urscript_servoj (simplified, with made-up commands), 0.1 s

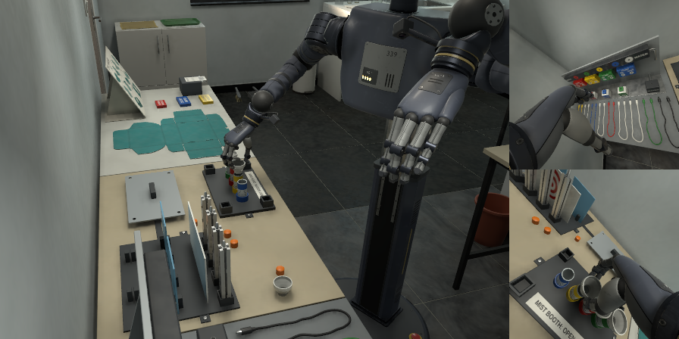R joints -56 42 20 132 17 -47 41, 278 -394 926, 0 0 -100, 97 -24 0, 41, tips 14 18 124, 24 74 126, 7 75 125, -10 43 56, -22 42 51. L joints 99 58 -72 92 75 -84 33, 599 330 1325, 0 0 -100, -100 0 0, 96, tips 15 12 123, 21 -106 124, 4 -106 125, -13 -107 122, -28 -104 102. Torso joints 850. Base. Camera 1203 595 1638, -63 -62 -48, -70 71 1
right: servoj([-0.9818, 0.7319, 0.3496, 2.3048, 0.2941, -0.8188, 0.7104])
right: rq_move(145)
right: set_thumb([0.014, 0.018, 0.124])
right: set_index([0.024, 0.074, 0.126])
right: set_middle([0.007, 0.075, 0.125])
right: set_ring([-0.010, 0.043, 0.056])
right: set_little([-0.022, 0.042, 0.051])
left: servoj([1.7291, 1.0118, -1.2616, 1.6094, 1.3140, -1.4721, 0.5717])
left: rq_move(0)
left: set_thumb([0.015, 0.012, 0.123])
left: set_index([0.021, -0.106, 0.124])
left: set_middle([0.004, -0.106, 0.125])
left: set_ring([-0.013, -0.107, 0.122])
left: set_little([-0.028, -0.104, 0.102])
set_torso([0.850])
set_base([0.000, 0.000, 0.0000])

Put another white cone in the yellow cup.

right: servoj([-0.9569, 0.7181, 0.3154, 2.2751, 0.2707, -0.8020, 0.7057])
right: rq_move(184)
right: set_thumb([0.014, 0.030, 0.123])
right: set_index([0.023, 0.069, 0.125])
right: set_middle([0.007, 0.070, 0.124])
set_base([0.000, 0.000, -0.0004])
